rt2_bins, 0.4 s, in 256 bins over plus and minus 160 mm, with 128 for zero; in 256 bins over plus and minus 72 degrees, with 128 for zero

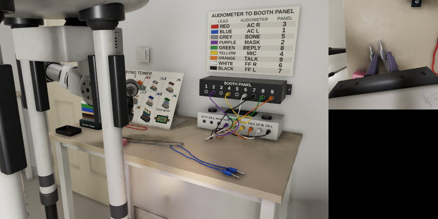R 508 189 27, -9 33 -94, 97 26 0, 23. Base. Camera -361 -603 438, 82 51 -26, 52 -85 -1

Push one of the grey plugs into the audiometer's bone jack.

0 128 128 120 128 128 128 254 128 128 128
